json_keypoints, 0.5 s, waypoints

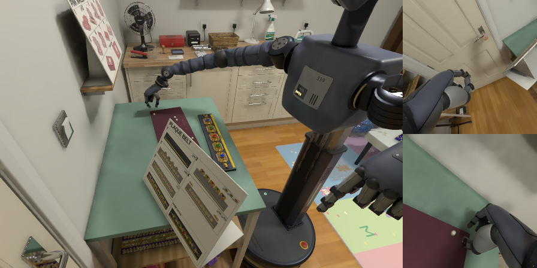R 582 -635 69, -1 1 -100, 98 -18 -1, 12, tips 15 28 124, 15 66 126, 6 43 74, -10 40 66, -21 39 59. L 398 384 413, 0 0 -100, -100 0 0, 0, tips 33 -78 94, 28 -110 122, 5 -40 64, -10 -38 59, -22 -37 55. Base. Camera 729 474 718, -31 -72 -62, -93 37 3
{"right": {"points": [582.3, -636.2, 188.8, 565.9, -632.2, 68.9, 597.3, -637.9, 68.7], "thumb": [15.1, 27.7, 124.3], "index": [15.0, 65.9, 125.5], "middle": [6.2, 43.5, 74.2], "ring": [-9.7, 40.0, 65.6], "little": [-21.4, 38.7, 59.4]}, "left": {"points": [398.1, 384.0, 533.3, 388.5, 384.4, 413.3, 408.5, 384.4, 413.4], "thumb": [32.7, -78.3, 94.5], "index": [28.4, -109.7, 121.5], "middle": [5.4, -40.0, 64.3], "ring": [-9.8, -37.9, 58.5], "little": [-22.2, -37.2, 54.6]}, "base": [0.0, 0.0, 0.000]}

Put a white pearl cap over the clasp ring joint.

{"right": {"points": [582.3, -625.5, 172.2, 566.9, -622.9, 52.2, 598.5, -628.4, 52.3], "thumb": [15.3, 28.0, 124.4], "index": [14.9, 65.6, 125.5], "middle": [6.3, 43.6, 74.0], "ring": [-9.7, 40.0, 65.7], "little": [-21.1, 38.9, 58.6]}, "left": {"points": [397.0, 383.9, 533.6, 387.4, 384.3, 413.6, 407.4, 384.2, 413.7], "thumb": [33.1, -77.8, 94.5], "index": [28.3, -108.9, 121.6], "middle": [5.7, -40.0, 64.6], "ring": [-9.9, -38.0, 58.5], "little": [-21.7, -37.3, 55.4]}, "base": [-0.1, -0.1, 0.000]}
